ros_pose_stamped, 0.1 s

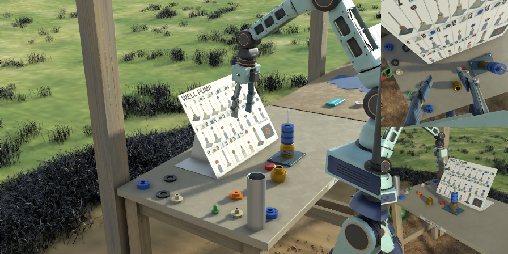R 540 162 1067, 12 4 -99, 26 -97 -1, 74. Base. Camera -872 1195 1656, 81 -46 -35, -51 -86 -4
pose: {position: {x: 0.5399, y: 0.1623, z: 1.0668}, orientation: {x: -0.990, y: -0.130, z: -0.062, w: 0.013}}
gripper: {position: 0.0736}
base: {forward: 0.0000, left: 0.0000, turn_left: 0.000}

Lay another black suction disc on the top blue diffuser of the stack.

pose: {position: {x: 0.5356, y: 0.2131, z: 1.0568}, orientation: {x: -0.987, y: -0.138, z: -0.077, w: 0.014}}
base: {forward: 0.0000, left: -0.0001, turn_left: 0.000}
